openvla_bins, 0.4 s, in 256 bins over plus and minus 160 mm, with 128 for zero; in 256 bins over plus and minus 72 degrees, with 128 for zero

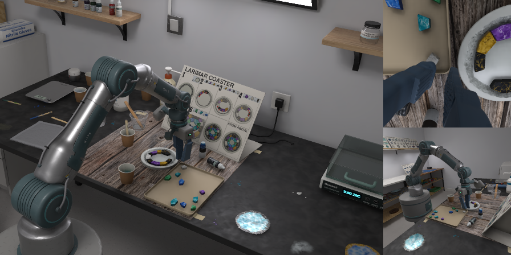R -42 113 1826, 4 86 50, -64 -37 67, 17. Base. Camera 1034, 5 -87 -49

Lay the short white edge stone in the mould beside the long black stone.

152 140 120 132 148 135 49 128 128 128
